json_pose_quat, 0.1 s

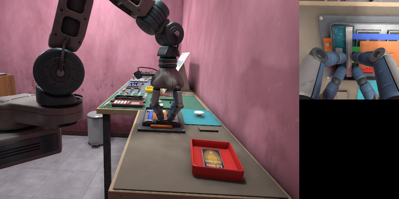R 454 -224 42, 0 0 -100, 100 4 0, 22, tips 0 -20 157, 20 0 158, 0 21 157, -21 0 157. Base. Camera -26 -689 240, 64 74 -21, 76 -65 3
{"arm": {"position": [0.454, -0.224, 0.042], "rotation": [0.000, 0.693, 0.721, 0.002], "gripper": 0.022, "thumb": [0.000, -0.020, 0.157], "index": [0.020, 0.000, 0.158], "middle": [0.000, 0.021, 0.157], "ring": [-0.021, 0.000, 0.157]}, "base": [0.000, 0.000, 0.000]}

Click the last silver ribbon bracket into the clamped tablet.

{"arm": {"position": [0.455, -0.218, 0.049], "rotation": [0.005, 0.693, 0.721, 0.001], "middle": [0.000, 0.020, 0.157]}}
